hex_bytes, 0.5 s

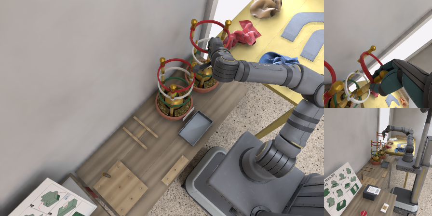R 173 683 512, 3 94 35, 8 -35 93, 11, tips 13 25 104, 20 49 105, 4 49 105. Base. Camera 1106, -1 92 39, 100 2 0

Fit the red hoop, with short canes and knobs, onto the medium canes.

7A98C4B227F675E9B6FFA800800800800800800800800800800800800
